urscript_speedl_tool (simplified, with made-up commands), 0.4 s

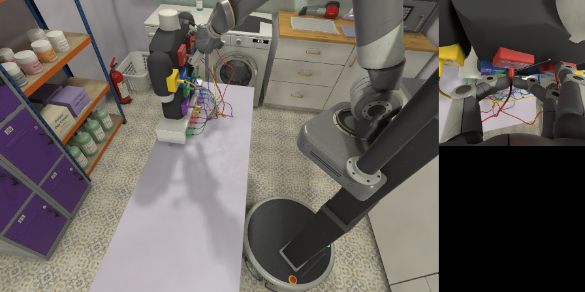R -103 478 909, -53 75 40, 16 -38 91, 4, tips 0 -16 158, 30 94 177, 0 11 161, -30 107 171. Base. Camera 887, 3 76 64, 100 -3 0

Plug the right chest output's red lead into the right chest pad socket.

speedl(in_tool([0.008, -0.001, 0.006, 0.00, 0.00, 0.00]), a=5)
rq_move(255)
set_thumb([0.000, 0.003, -0.003])
set_index([0.000, 0.000, 0.000])
set_middle([0.000, -0.002, -0.003])
set_ring([0.000, 0.000, 0.000])
set_base([0.000, 0.000, 0.000])
